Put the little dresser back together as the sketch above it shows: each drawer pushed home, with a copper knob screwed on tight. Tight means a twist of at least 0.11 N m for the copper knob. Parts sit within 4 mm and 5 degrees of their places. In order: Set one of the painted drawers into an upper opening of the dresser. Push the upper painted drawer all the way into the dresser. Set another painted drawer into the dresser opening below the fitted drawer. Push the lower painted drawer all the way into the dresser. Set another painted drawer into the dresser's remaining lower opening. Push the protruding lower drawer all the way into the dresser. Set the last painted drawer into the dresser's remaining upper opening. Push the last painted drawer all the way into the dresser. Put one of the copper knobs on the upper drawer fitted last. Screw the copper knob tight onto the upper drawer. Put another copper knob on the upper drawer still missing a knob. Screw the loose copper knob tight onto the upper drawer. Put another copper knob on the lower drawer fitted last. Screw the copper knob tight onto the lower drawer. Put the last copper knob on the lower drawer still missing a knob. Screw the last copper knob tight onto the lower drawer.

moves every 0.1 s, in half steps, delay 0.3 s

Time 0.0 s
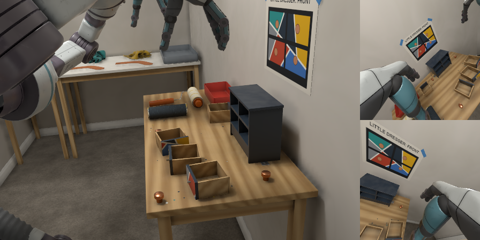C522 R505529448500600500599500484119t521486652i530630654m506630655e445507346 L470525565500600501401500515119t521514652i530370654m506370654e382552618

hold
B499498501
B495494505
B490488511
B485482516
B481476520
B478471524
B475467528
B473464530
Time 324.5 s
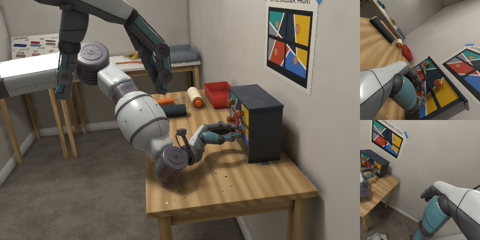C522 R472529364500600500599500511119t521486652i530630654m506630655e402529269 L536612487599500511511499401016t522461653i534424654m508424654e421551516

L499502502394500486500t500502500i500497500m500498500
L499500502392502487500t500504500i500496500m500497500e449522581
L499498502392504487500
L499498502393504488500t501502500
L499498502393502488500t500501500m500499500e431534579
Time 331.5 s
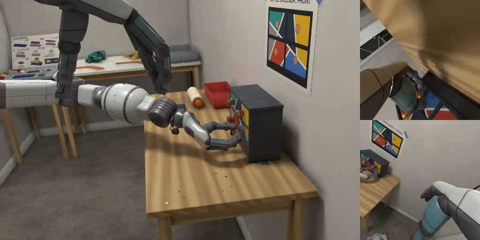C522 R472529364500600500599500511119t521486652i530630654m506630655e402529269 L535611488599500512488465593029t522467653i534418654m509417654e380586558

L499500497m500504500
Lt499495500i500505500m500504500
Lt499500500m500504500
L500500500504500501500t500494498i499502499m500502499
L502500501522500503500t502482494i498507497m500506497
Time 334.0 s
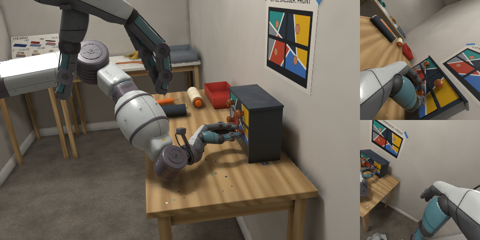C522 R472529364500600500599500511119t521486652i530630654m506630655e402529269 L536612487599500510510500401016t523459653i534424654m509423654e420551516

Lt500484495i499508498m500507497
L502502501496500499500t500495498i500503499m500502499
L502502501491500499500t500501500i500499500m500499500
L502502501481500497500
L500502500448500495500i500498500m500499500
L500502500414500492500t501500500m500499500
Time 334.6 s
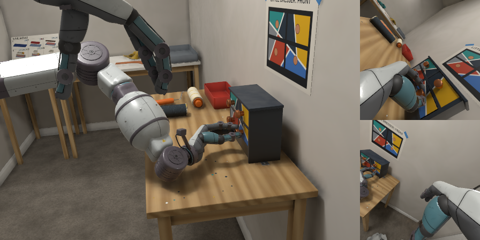C522 R472529364500600500599500511119t521486652i530630654m506630655e402529269 L536612487599500511511498401017t522460653i534424654m509422654e421552516

L499500502396500487500t500502500i500497500m500497500
L499498502392502487500t501504500i499496500m500496500e447520580
L499500502392502487500m500498500
L499498502393502488500i500499500
L499502502393502488500t499501500
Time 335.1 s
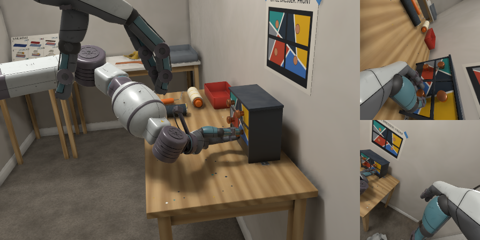C522 R472529364500600501599500511119t521486652i530630654m506630655e402529269 L536612487599499512509439421023t522463653i534420654m509420654e415555527

L499500502392504487500t499501500e430540574
L499500502392504487500m500499500
L499500502392504487500
L499500502392504487500i500499500
L499502502393504485500
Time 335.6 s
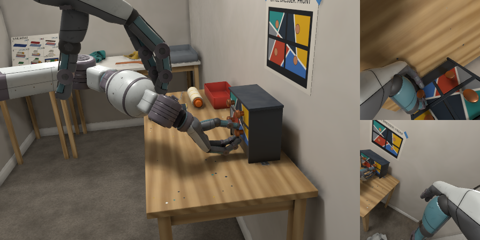C522 R472529364500600501599500511119t521486652i530630654m506630655e402529269 L536611488599499513499400505027t522466653i534418654m509418654e399564546

L499502502393504485500
L497504501400504485500
L499502502436502489500
hold
hold
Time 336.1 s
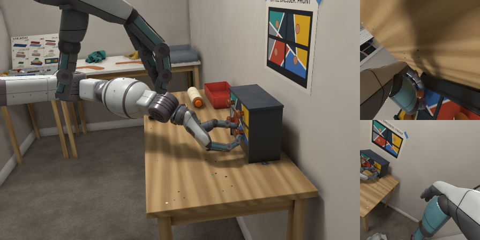C522 R472529364500600501599500511119t521486652i530630654m506630655e402529269 L536611488599501513489448585029t522466653i534417654m509417654e383581557

hold
hold
hold
Lt499497500i500503500m500502500
Lt499495500i500504500m500504500
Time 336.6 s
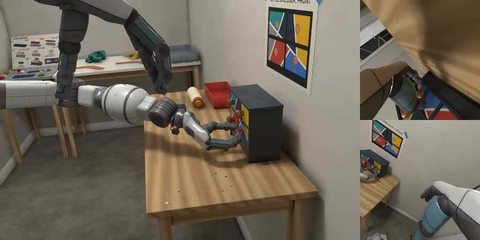C522 R472529364500600500599500511119t521486652i530630654m506630655e402529269 L536611488599500512488465593029t522466653i534417654m509417654e380587558

Li500504500
Lt500496500i500504500m500504500
Lt500502500i500504500m500504500
L500500500504500501500i500504500m500501500
L500500500522500503500t501488497i499504499m500503499
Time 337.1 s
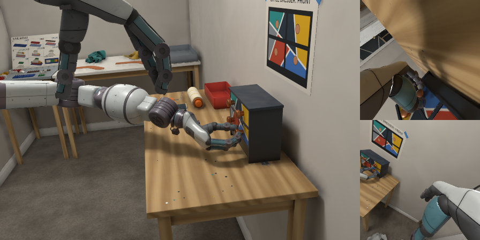C522 R472529364500600500599500511119t521486652i530630654m506630655e402529269 L536612488599500512488465593021t521463653i534421654m509421654e380587558

L500500500542500506500t503475493i498509497m499508496
L501498498568500509500t503471490i498510496m499511495
L504500498591500511500i498512495m499512494
L504500498601500513500t502472490i498513495m500513495e557426471
L504500498603498515500t502473490
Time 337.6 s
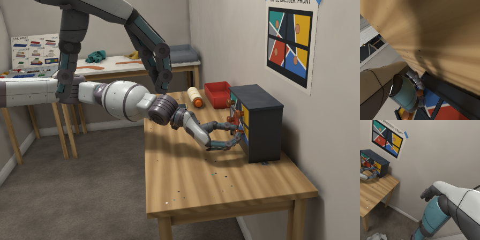C522 R472528364500600500599500511119t521486652i530630654m506630655e402529269 L536612489599499512490446584016t522460653i533424654m508423654e381584558

L504502498603496515500t502472489
L502502497601496513500t502473490e566444443
L501502498601498513500t501474490i498512496m499511495
L501504498603498515500
L502504497604496513500t501476491i498511496m500510495
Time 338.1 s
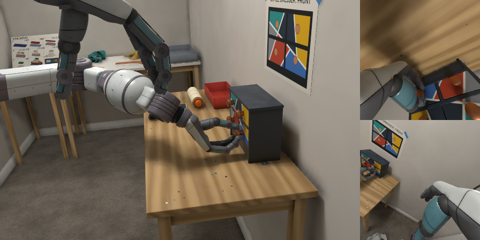C522 R472528364500600500599500511119t521486652i530630654m506630655e402529269 L536611488599499511498400510015t522460653i534424654m509424654e394567551

L504504498604496513500e566468417
L503504499602496512500t500477492m500510496
L503504499602496512500t500476491
L501504498602498512500e547478421
L501504498596498510500
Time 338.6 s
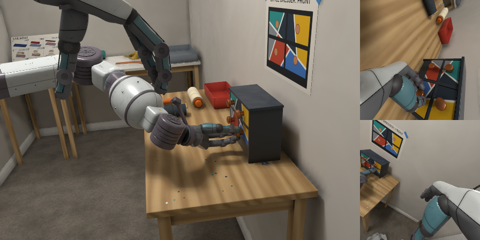C522 R472529364500600500599500511119t521486652i530630654m506630655e402529269 L536611487600500510507433427015t522460653i533424654m509423653e410556534

L503504499562498507500
L503504499525498502500t500475491i498512496m500511495
hold
hold
L502502501497500501500t500481493i499509497m500509496
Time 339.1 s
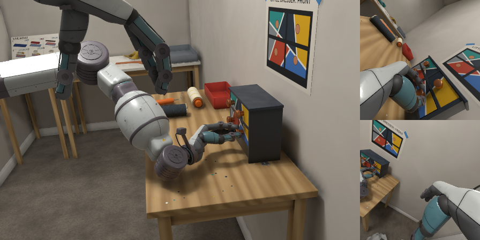C522 R472529364500600500599500511119t521486652i530630654m506630655e402529269 L536612487599500510510500401015t522459652i533424654m508423653e420551517

L502502501496500499500t500493498i500503499m500503499
L500502500491500499500t500501500i500499500m499500500
L500502500482500498500m500499500
L500502500448500495500i499499500
L500502500414500489500t500501500i500499500m500499500
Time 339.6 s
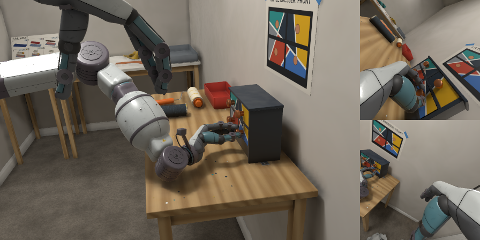C522 R472529364500600500599500511119t521486652i530630654m506630655e402529269 L536612487599500511511498401017t522460652i534424654m509423653e420552516

L499502502396500487500t500502500i500497500m500497500e457520573
L499500502393500488500t500503500i500497500
L499498502392502489500m500499500
L499498502392504487500i499500500e438528581
L499498502392502487500i500501500
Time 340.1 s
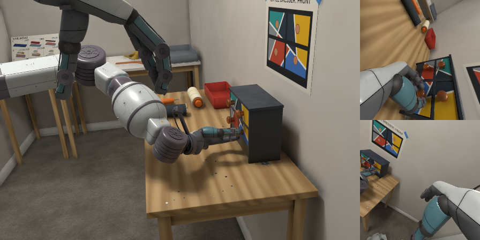C522 R472529364500600501599500511119t521486652i530630654m506630655e402529269 L536612487599499512509440421023t521463653i534420654m508420654e415555527

L499498502393504488500t500501500i500500501m500499500
L499500504393504488500i500499500
L498500503392504487500t500502500
L499500502393504485500i500499500m500499501e430556552
L499502502393504485500
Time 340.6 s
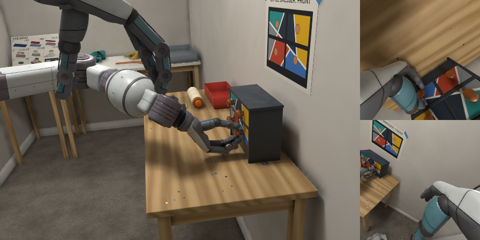C522 R472529364500600501599500511119t521486652i530630654m506630655e402529269 L536611488599500513499400505026t521465653i534419655m508419654e399564546

L499502502393504485500
L499504502400502485500
L499502502436502489500
hold
hold
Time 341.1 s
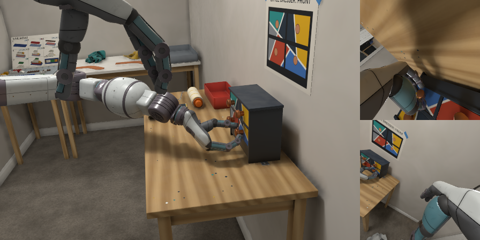C522 R472528364500600501599500511119t521486652i530630654m506630655e402529269 L536611489599500513489448585029t521467653i534418655m509418655e383580557

hold
hold
L500502500t500499501i500502500m501502500
Lt500496501i500505500m501505500
Li500505500
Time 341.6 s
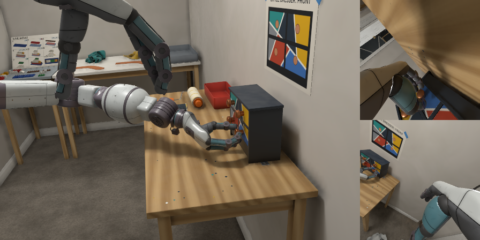C522 R472528364500600500599500511119t521486652i530630654m506630655e402529269 L536611488599499512488466593029t521467653i534418655m509418655e380587558

Lt500494500i500505500m500505500
L500500500502500501500t500496499i500502499m499502499
L500500500506500502500t501485496i499506498m499507497
L500500500522500503500t503475491i498511496m499511495
L501500498540500505500t503473490i498513496m499513495
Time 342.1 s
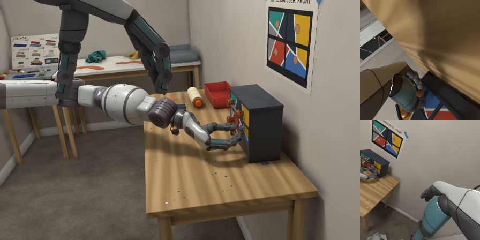C522 R472529364500600500599500511119t521486652i530630654m506630655e402529269 L536612488599499512488465593020t521463654i534423655m509422655e380587558

L501500498568500509500t502473490i498513495m499513494
L504500498589500513500i498514495
L504500498601498513500i498513496
L502500497603498515500t502475491m500513495
L501502498603498515500
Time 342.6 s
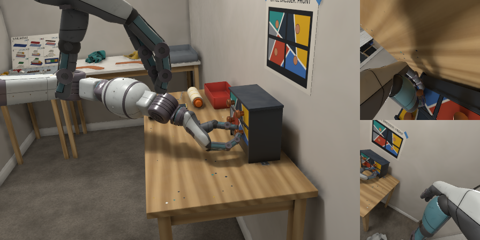C522 R472528364500600500599500511119t521486652i530630654m506630655e402529269 L536612488599499511491433574015t522460653i533424654m508424654e383580558

L501502498603498515500t502476491i498511496m500512495
L503502499602498512500t501477492m500511495e570450433
L504502498602496512500t501479493i498509497m500510496
L502502497604496513500
L502502497604496513500t501480493
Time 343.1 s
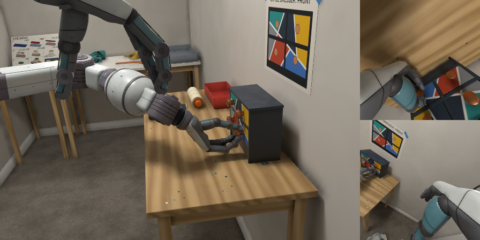C522 R472528364500600500599500511119t521486652i530630654m506630655e402529269 L536611488599499510500400491015t522460653i534425654m509424654e397564548

L501502498602498512500m499509496e557470420
L501504498602498512500i499509497
L501504498602498512500
L504504498596496510500t501478493i499510497m500510496
L503504499562498507500t501477493i498510497
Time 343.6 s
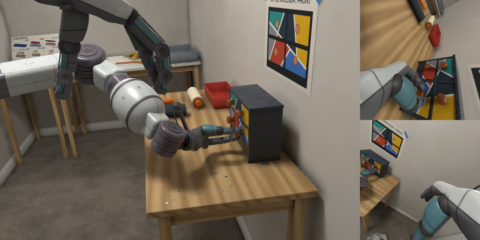C522 R472528364500600500599500511119t521486652i530630654m506630655e402529269 L536611488600500510508447416016t522461653i533425654m508424654e413554530

L501504498525498502500
hold
Lt500478493
Lt500484495i499507498m500508497
Lt500495498i500502499m500503499
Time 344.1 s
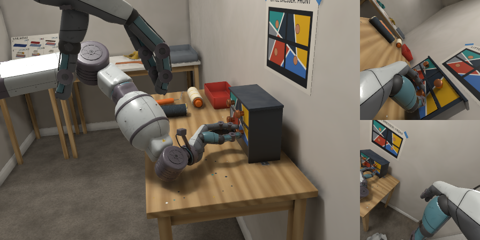C522 R472529364500600500599500511119t521486652i530630654m506630655e402529269 L536612487599500511511500401016t522460653i534425654m509424654e420552517

L502502501497500501500t500501500i500499500m500499500
L502502501491500499500
L500502500482500498500m500499500e493496510
L500502500448500495500t500501500i500499500m500499500
L500500500414500489500t500502500i500497500m500497500
L499500502396500487500t500505500i499495500m500495500e454518578
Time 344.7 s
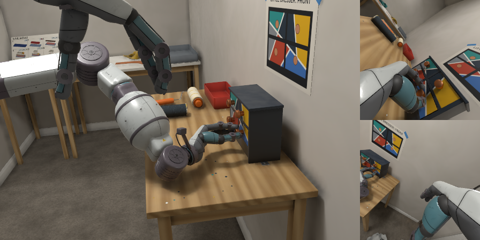C522 R472528364500600500599500511119t521486652i530630654m506630655e402529269 L536612487599500511511496401019t522463653i534423654m509422654e420552517

L499498502393502488500i499494500m500496500
L499498502393502488500t500503500i500497500
L499498502392502487500t499500500e436530583
L499496502392502487500
L499496502393504488500
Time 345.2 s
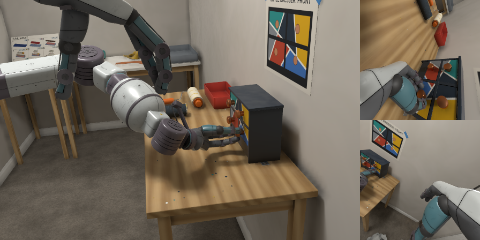C522 R472529364500600501599500511119t521486652i530630654m506630655e402529269 L536612487599500512508425434029t522467653i533417654m509418654e412556531

L499498504393504488500
L499500504393504485500e430550559
L499500502393504485500
L499500502393504485500
L499502502393504485500
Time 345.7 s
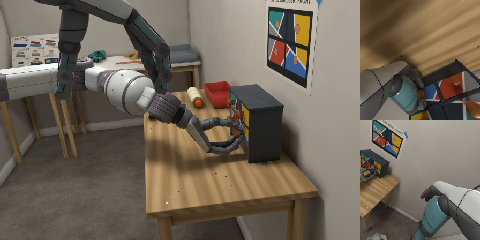C522 R472528364500600501599500511119t521486652i530630654m506630655e402529269 L536612488599500513497403524029t521467653i534417654m509417654e396567549

L499504502400502485500
L499502502436502489500
hold
hold
L498502499
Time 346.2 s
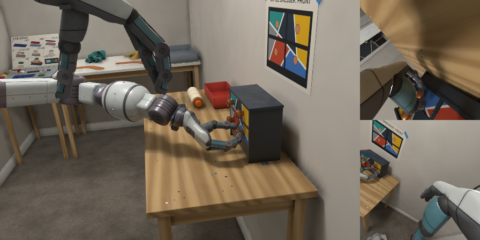C522 R472529364500600500599500511119t521486652i530630654m506630655e402529269 L536612488599501513488462592029t521467653i534417654m509417654e381584558

Lt500498500i500501500m500501500
L500502500t500495500i500505500m500505500
hold
Lt500495500i500505500m500505500
Lt500496500i500505500m501500500
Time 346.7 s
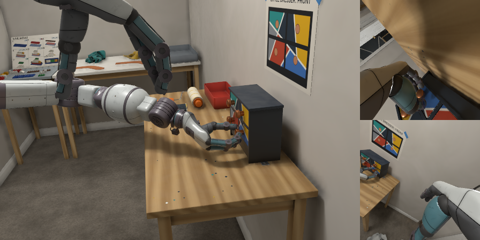C522 R472529364500600500599500511119t521486652i530630654m506630655e402529269 L536612489599499512488465593028t521466653i534417654m509418654e379587558

L500500500502500501500t501492498i499503499m500504498
L500500500506500502500t502484495i498506498m500508497
L500500500522500503500t502481493i498507497m499510496
L501500498540500505500t502483494
L501500498567500508500t501482494i499509497m499511496
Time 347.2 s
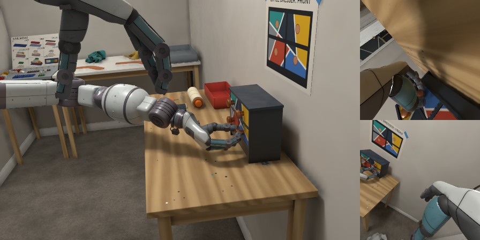C522 R472529364500600500599500511119t521486652i530630654m506630655e402529269 L536612489599500512488464593018t521461653i534423654m509422654e380587558

L503500499589500513500t501480494i499510497
L504500498600498515500t501477492i499512496m500512495
L504500498603498515500t502473490i498513496m500513494
L504502498603498515500t502471489i498513496m500514494
L503502499603498515500
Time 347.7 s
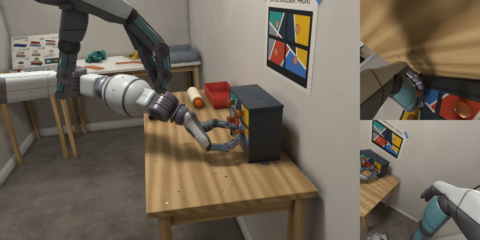C522 R472528364500600500599500511119t521486652i530630654m506630655e402529269 L536611488599499511492421561016t522460653i534424654m508423654e385575557

L502502497603498515500t501472490i498512496e570450433
L502504497604496513500t501473490i498511496m499513495
L502504497602496512500t501475491i498510497m499512495
L503504499602496512500t501477492i498509497m499511496e562468419
L503504499604498513500t500478493i498508498m499510496
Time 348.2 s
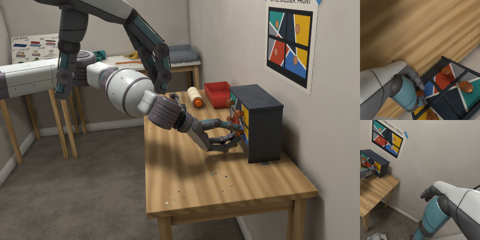C522 R472529364500600500599500511119t521486652i530630654m506630655e402529269 L536611488600499510502404473015t522460653i534425654m509423654e401561545

L503504499604498513500t500479493
L503506499602498512500t500480493i499507497m500509496e549482417
L503506499596496510500t500481494
L503504499562498507500i499507498m500508497
L503504499525498502500t500479493i498508497m499510496
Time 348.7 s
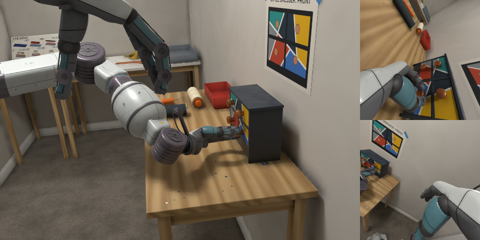C522 R472528364500600500599500511119t521486652i530630654m506630655e402529269 L536611487600500510509464407015t522460653i534425654m508424654e415553526

Lt500477492i498510497m499511495
hold
Lt500483495i499507498m500508497
L502504501497500501500t500494498i499502499m500503499
L502504501496500499500t500501500i500499500m500499500
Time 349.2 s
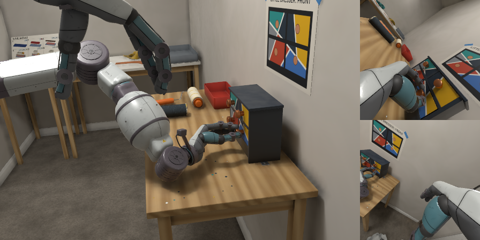C522 R472528364500600500599500511119t521486652i530630654m506630655e402529269 L536612487599500511511500401015t522460653i534425654m508423654e421551515

L502504501491500499500
L500504500482500498500i500499500m500499500
L500502500448500495500t500501500i500499500m500499500
L500502500413500491500t500502500i500497500m500497500
L499500502395500489500t500504500i500497500m500496500e454516578
L499498502393502488500i499496500m500497500
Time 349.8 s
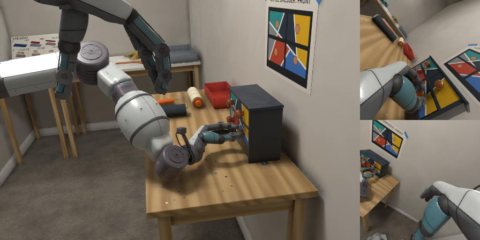C522 R472529364500600500599500511119t521486652i530630654m506630655e402529269 L536612487599500511511494401019t522462653i534423654m508422654e420551517

L499496502393502488500i500499500m500499500
L499500502393502488500t500501500e436530583
L499498502392502487500i500500501m500499500
L499498502392504487500t499501500i500499500
L499498502392504487500m501499500e429546568
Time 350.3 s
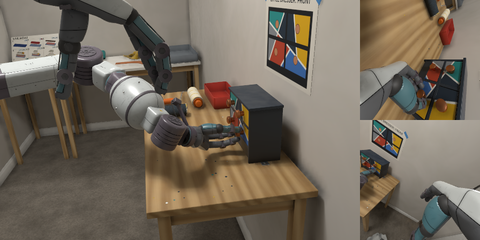C522 R472529364500600501599500511119t521486652i530630654m506630655e402529269 L536612488599500512507419442027t522466653i534418654m508418654e409557535

L499500502394504486500i500499500
L499502502394504486500
L499504502393504485500
L499502502393502485500
L499502502399502487500
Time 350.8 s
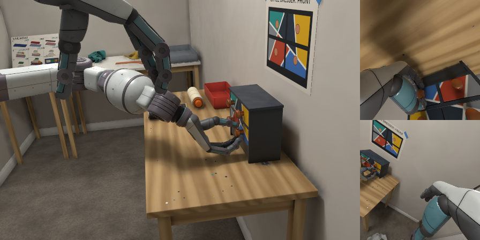C522 R472528364500600501599500511119t521486652i530630654m506630655e402529269 L536611488599500513495406534029t521467653i534418654m509417654e393569552

L499502502436504489500
L497504501476504494500
hold
L499502497
hold
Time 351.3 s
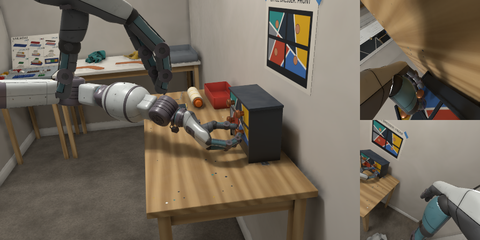C522 R472529364500600500599500511119t521486652i530630654m506630655e402529269 L536612489599501513488464593029t521467653i534417655m509417654e380586558

hold
Lt500497500i500504500m500503500
Lt500496500i500506500m500504500
hold
Lt500497500i500505499m500504500
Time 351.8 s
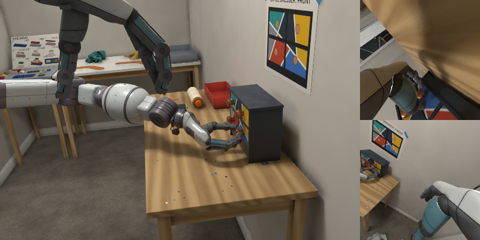C522 R472529364500600500599500511119t521486652i530630654m506630655e402529269 L536612489599500512489466593029t521467653i534417655m509417654e380586558

L500500500503500499500t500497501i500503500m500504501
L500500500506500502500t500496499i499503499m500501499
L500500500522500503500t501484495i498508498m499506497
L502500501540500505500t503473490i498513495m499511494
L503500499567498508500
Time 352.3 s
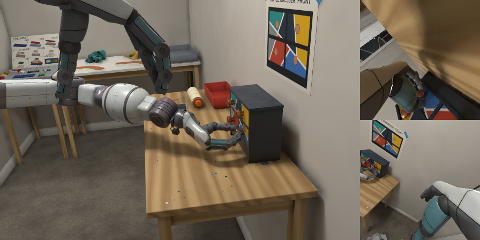C522 R472529364500600500599500511119t521486652i530630654m506630655e402529269 L536612488599499512489464593019t522463654i534424655m509423655e380586558

L504498498589498513500t503474490i498514495m499512495
L502500497601498513500t503474490
L504500498603500515500
L504500498603498515500
L504500498603498515500e567442441
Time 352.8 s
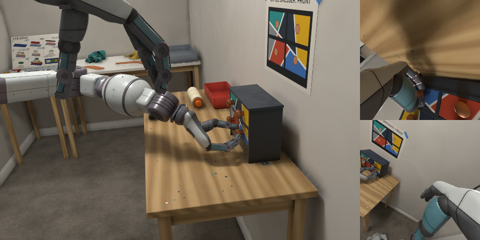C522 R472528364500600500599500511119t521486652i530630654m506630655e402529269 L536611488599499511492421561015t522459652i534425654m508423653e385575557

L504502498602496512500t502476491
L504502498602496512500
L502504497604496513500t502477492i497512496m500510496e569462421
L502504497604496513500
L503504499602498512500
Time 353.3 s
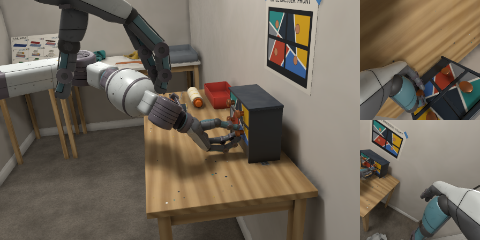C522 R472528364500600500599500511119t521486652i530630654m506630655e402529269 L536611488599499510501404473015t522460652i534426654m508424653e401561545

L503504499602498512500e551474419
L503504499602498512500t501477492i498511496m500509496
L504504498596496510500
L503506499562496507500
L503504499524498504500t500478492
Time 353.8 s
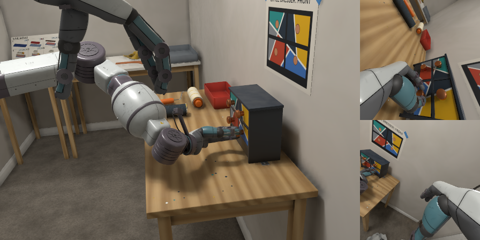C522 R472528364500600500599500511119t521486652i530630654m506630655e402529269 L536611488600500510509464407015t522460652i533425654m508424653e415552526

Li498512496
L502504501500500500500t500477492
Lt500476491
Lt500482494i499509497m500507497
L502504501497500501500t500494498i499503499m500503499
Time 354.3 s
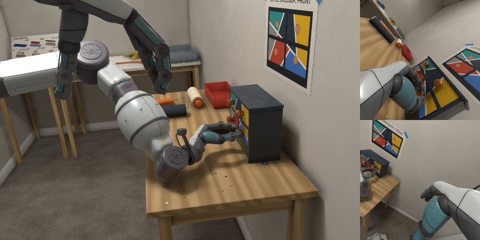C522 R472528364500600500599500511119t521486652i530630654m506630655e402529269 L536611487599500511511500401015t522460652i533425654m508424653e421550516

L502504501496500499500t500501500i499500500m499500500
L502504501491500499500i499499500m500499500
L503504499482500498500t500501500i500499500
L501504498448500495500i500499500m501499500
L500502500413500491500t500502500i500497500m500497500e468510560
L499500502396502487500t500503500i500497500m500497500
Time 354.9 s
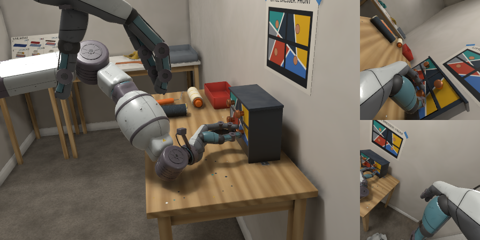C522 R472528364500600500599500511119t521486652i530630654m506630655e402529269 L536612488599500511511497401018t522462653i533424654m507423653e421551516

L499498502393502488500
L499498502393502488500e440522585
L499498502392502487500i500498500
L499498502392502487500m501499501
L499500502393504488500t500501501m501498501
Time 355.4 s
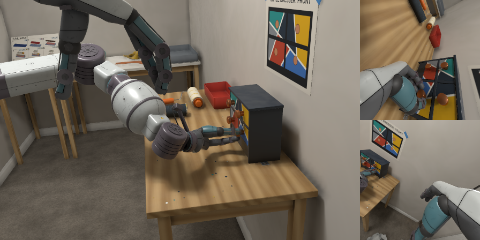C522 R472529364500600501599500511119t521486652i530630654m506630655e402529269 L536612488599499512508432427025t522465652i533420654m508420653e412555531

L499500502393504488500i500499500e429546568
L499500502392504487500
L499500502393504485500
L498502503393504485500
L499502502393504485500
